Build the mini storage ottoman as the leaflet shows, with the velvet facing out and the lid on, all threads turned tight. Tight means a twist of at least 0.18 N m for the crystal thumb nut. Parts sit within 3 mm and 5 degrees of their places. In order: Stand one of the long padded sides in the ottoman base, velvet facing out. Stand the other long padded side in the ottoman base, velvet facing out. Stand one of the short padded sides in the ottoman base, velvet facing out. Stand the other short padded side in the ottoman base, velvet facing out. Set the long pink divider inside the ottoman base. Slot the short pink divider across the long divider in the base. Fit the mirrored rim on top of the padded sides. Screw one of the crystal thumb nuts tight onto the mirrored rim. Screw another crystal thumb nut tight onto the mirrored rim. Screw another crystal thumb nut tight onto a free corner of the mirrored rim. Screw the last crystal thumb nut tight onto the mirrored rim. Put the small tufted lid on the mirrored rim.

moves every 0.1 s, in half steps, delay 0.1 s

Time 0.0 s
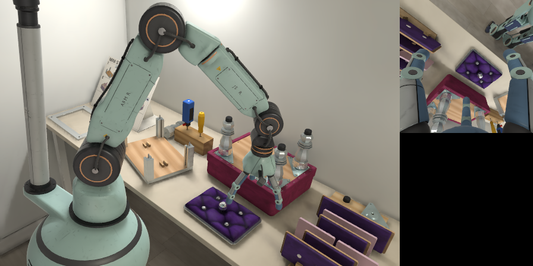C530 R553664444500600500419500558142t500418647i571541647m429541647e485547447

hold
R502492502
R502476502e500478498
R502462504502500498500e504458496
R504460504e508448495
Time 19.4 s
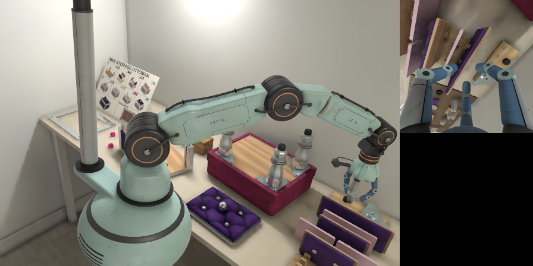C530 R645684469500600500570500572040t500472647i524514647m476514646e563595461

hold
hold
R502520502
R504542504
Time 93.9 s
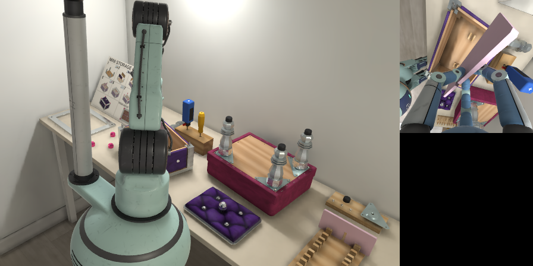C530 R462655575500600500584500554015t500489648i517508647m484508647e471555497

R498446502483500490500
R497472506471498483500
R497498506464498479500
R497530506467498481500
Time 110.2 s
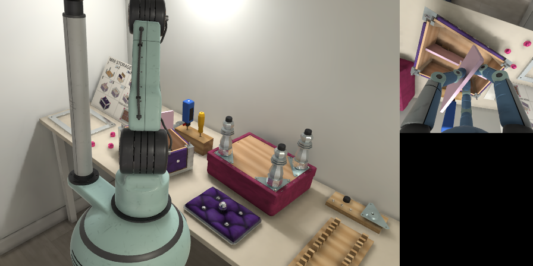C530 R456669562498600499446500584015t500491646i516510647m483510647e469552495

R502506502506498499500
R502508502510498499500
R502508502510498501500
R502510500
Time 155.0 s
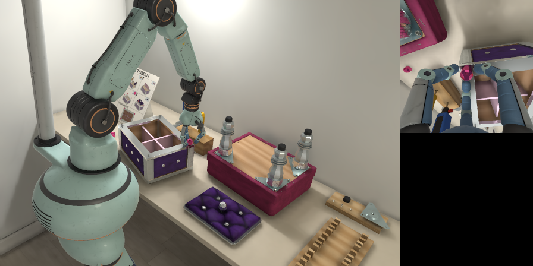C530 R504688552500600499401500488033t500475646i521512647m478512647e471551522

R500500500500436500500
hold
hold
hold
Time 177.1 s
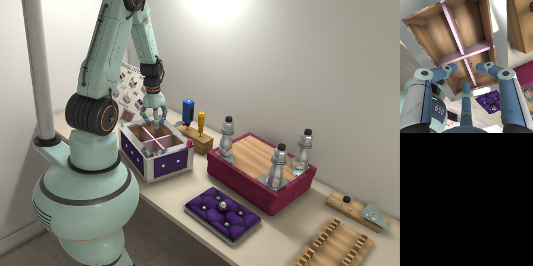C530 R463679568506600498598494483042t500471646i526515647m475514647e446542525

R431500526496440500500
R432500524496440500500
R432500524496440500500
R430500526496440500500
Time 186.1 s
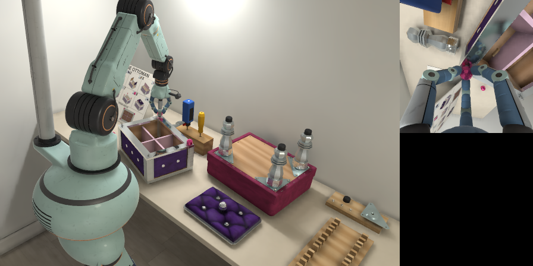C530 R467687609495600506418499443020t500482646i515509646m484508646e452562547

R500506500
R500508500
R500508500
R500508500
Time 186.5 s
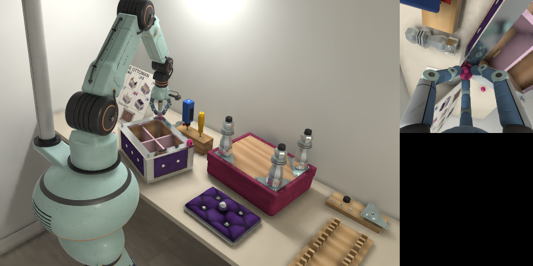C530 R467688609495600507417499444020t500482646i515509646m484508646e452562548

hold
R500500500
hold
hold
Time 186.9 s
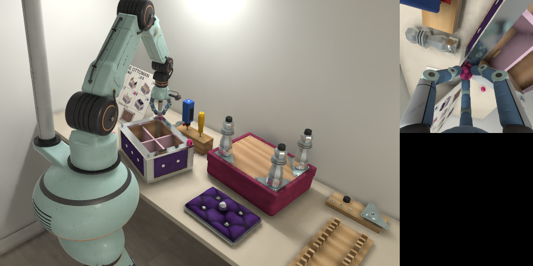C530 R467688609495600507417499444020t500482646i515509646m484508646e452562547

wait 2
Ri485491491m517491491
Rt500509497i489493494m513493494
Rt500503499i496498498m504498498
R498500502t500499500i501501500m499500500
R498502502496500496500t500497500i503502500m497501500
R500504502493500493500t500495500i504502500m496502500
R500504504491500493500t500493500i506504500m494504500
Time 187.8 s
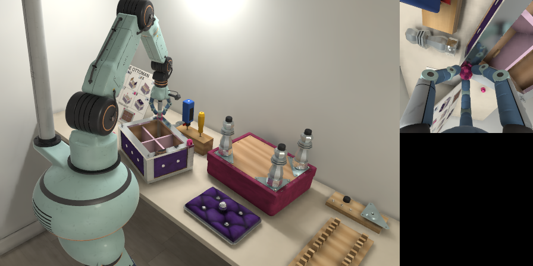C530 R467688609497600504417500444026t500478646i518510646m481509646e451563548

R500502504493500493500t500495500i505503500
R500502502496500496500t500498500m497503500
R500500500
hold
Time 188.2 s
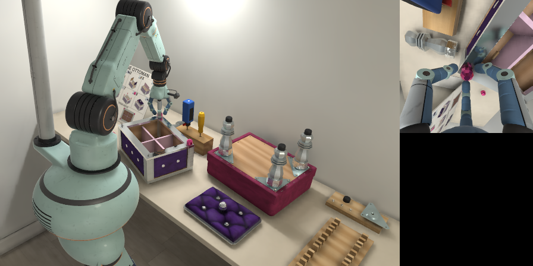C530 R467689609500600500417500444037t500474646i523513646m477513646e450564550

hold
R500500500500502500500t500505500i496498500m505497500
R500500498500506500500t500511500i491495500m510495500
R500500498500508500500t500506500i495497500m505498500
R500500500500506500500t500504499i495497498m506497498
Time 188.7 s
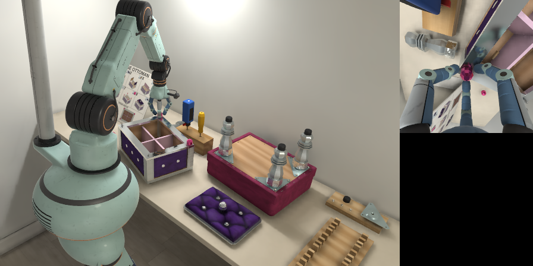C530 R467689609500600500416500446025t500480647i518511646m482510647e450564550

R500500500500506500500t500507496i491494495m510494495
R500500500500514500500t500512494i485491492m515491491
R500500500500548500500i486492493
R500498500500586500500i486493493
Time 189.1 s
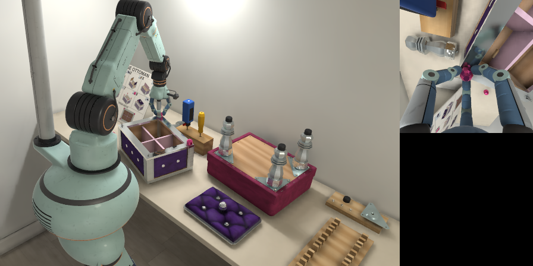C530 R467689609500600500410500456020t500482646i517508645m485509645e450564550

R500498500500602500500m512492493
R500498500502606500500
R500498500502608500500i485494493
R500498500500608500500
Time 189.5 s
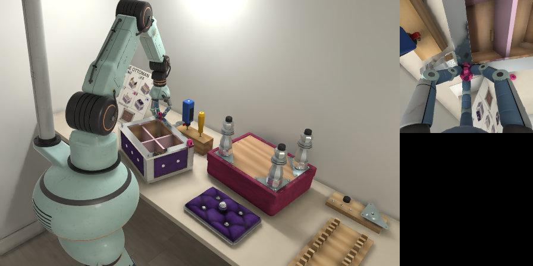C530 R467689609501600500405500530020t500482646i517508645m485509645e450564550

R498498500500606500500
R498498500502606500500
R498498500502608500500
R500498500500604500500
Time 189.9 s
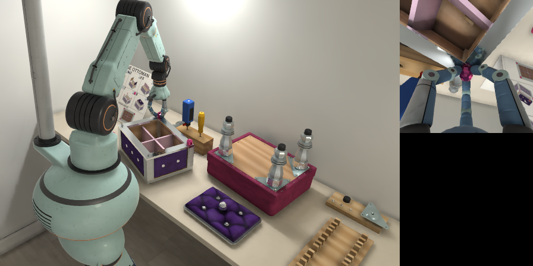C530 R467689609501600500457500590020t500482646i516509645m484509645e450564550

R500498500500606500500
R498498500502608500500
R498498500502606500500
R500498500502604500500
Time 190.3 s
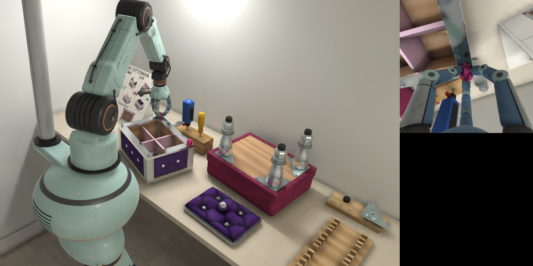C530 R467689609501600500535500594020t500482646i515509645m484509646e450564550

R500498500502608500500
R498498500500608500500
R498498500500606500500
R500498502502604500500
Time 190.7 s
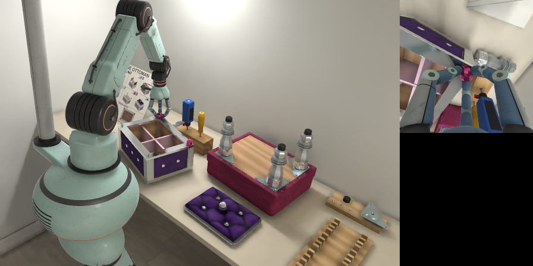C530 R467689609500600500592500539020t500482645i515509645m484509646e450564550

R500498500502606500500
R500498500500606500500
R500498502500606500500
R500498500502606500500
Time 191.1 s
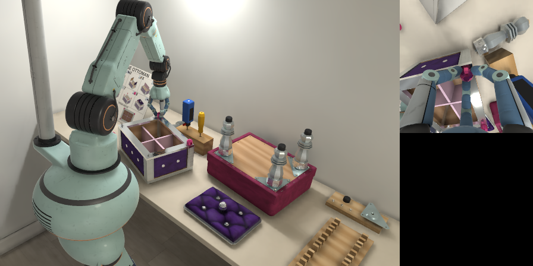C530 R467689609500600500592500460020t500482645i515509645m484509646e450564550

R500498500502606500500
R500498500500608500500
R500498500500606500500
R498498500500598500500
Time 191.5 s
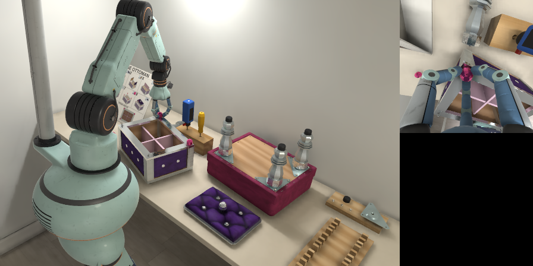C530 R467689609500600500534500406020t500482645i516509645m484509646e451564550

R498498500500560500500
hold
hold
R500498500500500500500t500508496i489494494m511493494
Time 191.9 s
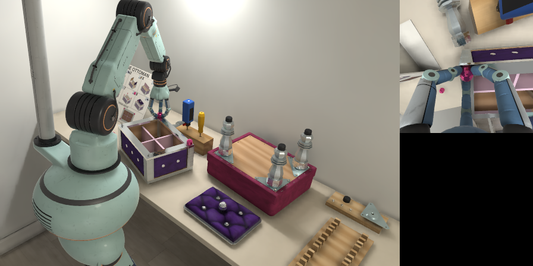C530 R467689609500600500498500400020t500482645i516509646m484509646e450564550

Rt500507497i491495495m509494495
R500498500500498500500t500502499i497498499m503498499
R500498500500488500500t500499500i501501500m499501500
R500498500500450500500t500497500i502502500m497502500
R500498500500412500500t500496500i503502500m497502500
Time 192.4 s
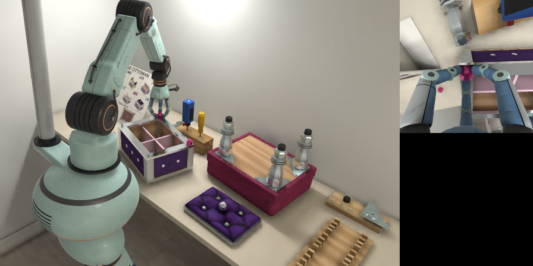C530 R467689609500600500514500401024t500480646i517511646m482510646e450564550

R500500500500394500500
R500500500500392500500i502501500m498501500
R500500500500392500500t500498500i502501500m498501500
R500500500500392500500t500498501
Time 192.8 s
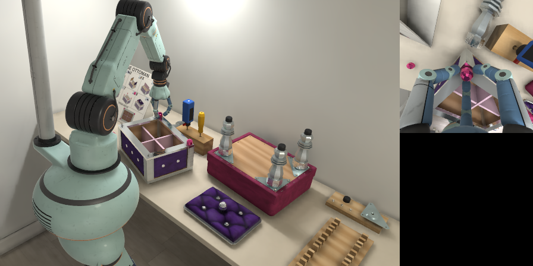C530 R467689609500600500582500443030t500477646i520512646m480512646e450564550

R500500500498394500500t500498501i502501501m498501501
R500500500498394500500
R500500500500392500500t500499500
R500500500500392500500
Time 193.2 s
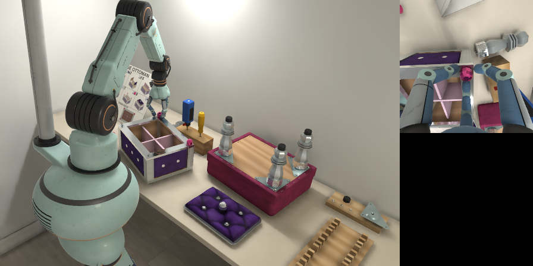C530 R467689609500600500598500521034t500475647i522513647m478513647e450564550

R500500500500392500500
R500500500500390500500
R500500500500390500500
R500500500498390500500
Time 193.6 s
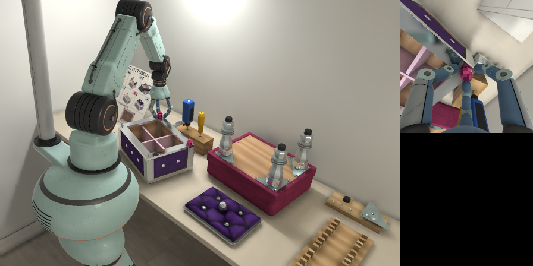C530 R467689609500600500551500586035t500475647i522513647m478513647e450564550

R500500500498392500500
R500500500500394500500
R500500500500392500500
R500500500500392500500
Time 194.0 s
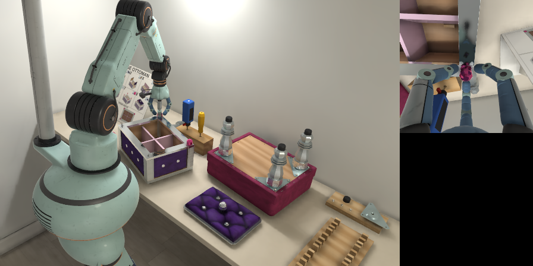C530 R467689609500600500471500596035t500475647i522513647m478513647e450564550

R500500500498392500500
R500500500498392500500
R500500500500390500500
R500500500500390500500
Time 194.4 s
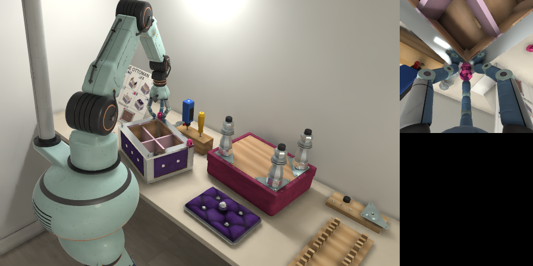C530 R467689609500600500410500543035t500475647i522513647m478513647e450564550

R500500500500394500500
R500500500500392500500
R500500500500390500500
R500500500500394500500
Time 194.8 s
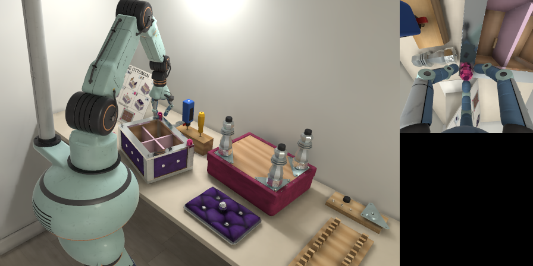C530 R467689609500600500407500463035t500475647i522513647m478513647e450564550

R500500500500394498500
R500500500500398498500
R500500500500436500500
R500500500500478500500
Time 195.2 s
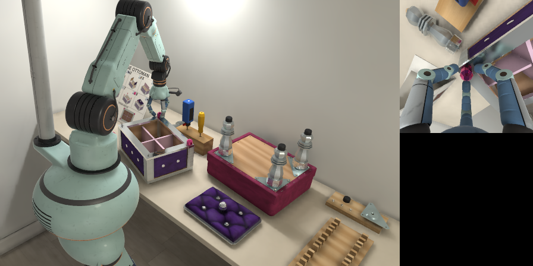C530 R467689609500600500450500413035t500475647i522513647m478513647e450564550

R500500500500496500500
hold
hold
R500500500500504500500t500506500i496497500m505497500
R500500500500506500500t500510500
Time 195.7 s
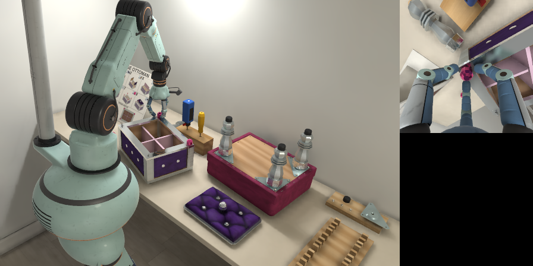C530 R467689609500600500451500413034t500475647i522513647m478513647e450564550

R500500500500506500500t500505500i495497500m505497500
R500500500500506500500t500502500i495497500m505497500
R500500500500508500500t500499500i495497500m504498500
R500500500500514500500t500506498i495497497m506497497
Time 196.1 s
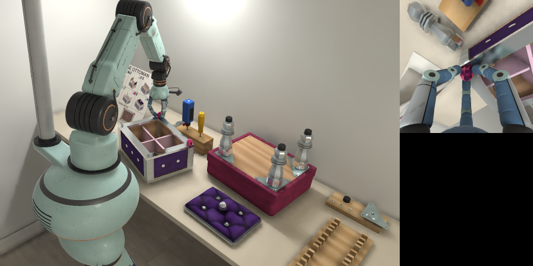C530 R467689609500600500447500415023t500480647i517510647m483509647e450564550

R500500500500548500500t500511496i490495494m510494494
R500500500500586500500t500514494i485493491m514491491
R500500500500604500500
R500498500500606500500t500513493i484493491m515490491
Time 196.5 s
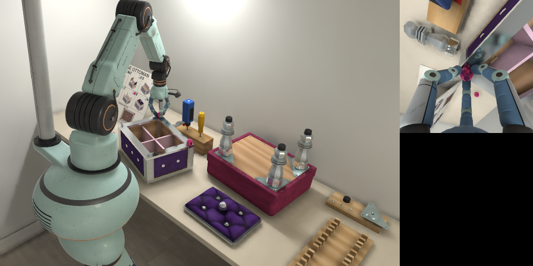C530 R467689609500600500415500448020t500483647i517508646m485509646e450564550

R498498500500606500500t500513494
R498498500502608500500
R498498500502608500500
R498498500500608500500
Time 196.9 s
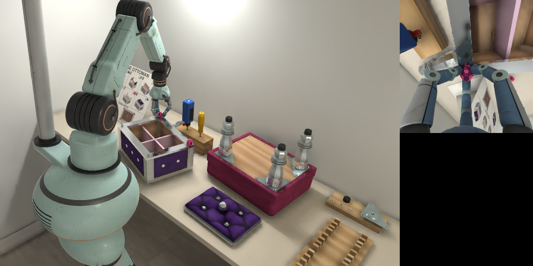C530 R467689609501600500403500526019t500483646i517508646m485509646e450564550

R498498500500608500500
R498498500502610500500
R498498500502610500500
R498498500502608502500
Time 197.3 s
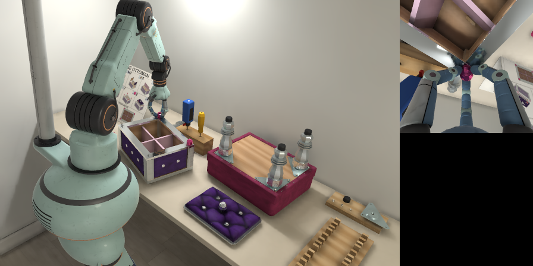C530 R467689609501600500454500589019t500483646i516508646m484509646e450564550

R498498502502606502500
R498498502500608500500
R498498502500606500500
R498498502502606500500
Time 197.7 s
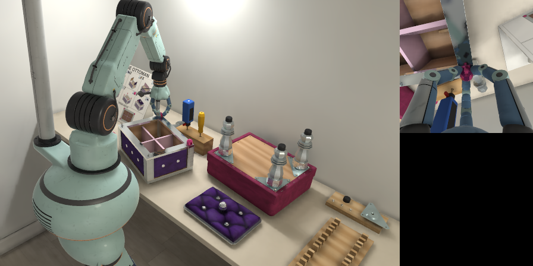C530 R467689609500600500533500594019t500483646i516508646m484509646e450564550

R498498502502606500500
R498498502502608500500
R500498502502608500500
R500498502502606500500
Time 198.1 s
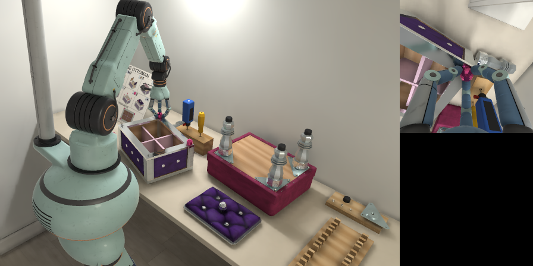C530 R467689609500600500591500541019t500483646i516509646m484509646e450564550

R500498502500606500500
R500496502500608500500
R500498502502608500500
R500498500502610498500
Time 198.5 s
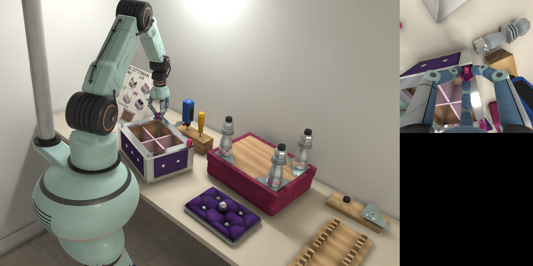C530 R467689609500600500592500462019t500483646i516509646m484509646e450564550

R500496500500608498500
R500498500500608500500
R500498500502610500500
R500496500502602500500i484493492m515489491
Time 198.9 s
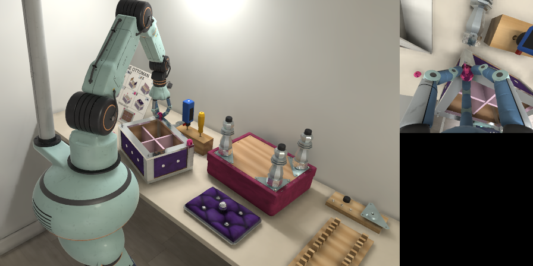C530 R467689609500600500534500406019t500483646i516509646m484509646e450564550

R500496500500560500500
hold
hold
R500498498500500500500
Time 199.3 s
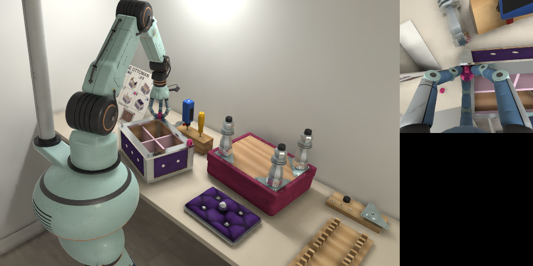C530 R467689609500600500497500400020t500483646i516509646m484509646e450564550

Rt500509495i488495494m512492493
R500496500500498500500t500503498i496498498m504497498
R500496500500488500500t500499500i501501500m499501500
R500498500500450500500t500497500i503502500m497502500
R500498500500412500500t500495500i504502500m496502500
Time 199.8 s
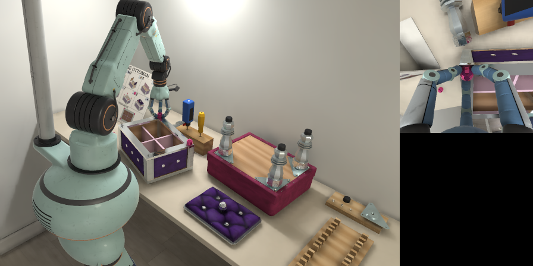C530 R467689609500600500515500401024t500481646i518511646m482510647e450564550

R500500498498396500500t500493500i506503500m495503500
R500500498498392500500t500495500i503502500m497502500
R500500500500390500500i501501500
R500500500500392500500
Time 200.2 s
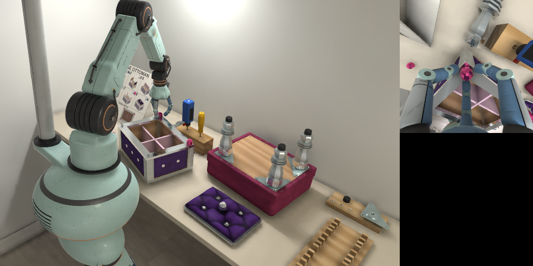C530 R467689609500600500581500442034t500475646i522513646m478512647e450564550

R500500500500390500500
R500500500500392500500
R500500500500392500500
R500500500500394500500
